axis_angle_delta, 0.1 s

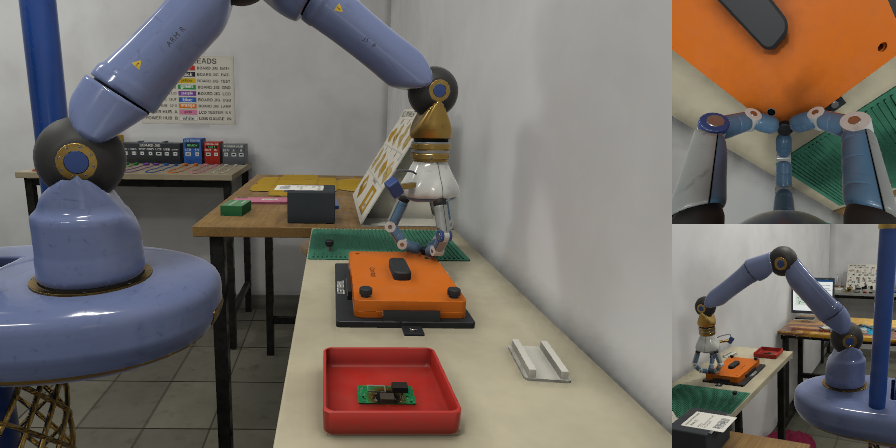R 553 80 831, 1 -3 -100, -26 97 -3, 14, tips 0 -15 131, 15 7 131, -12 7 131. Base. Camera 398 -673 1047, 1 98 -22, 100 -1 1

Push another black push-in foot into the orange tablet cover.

position: 0.0 0.0 0.6; gripper: 1.3; thumb: 0.0 0.0 -0.1; index: -0.1 0.0 -0.1; middle: 0.1 0.0 -0.1
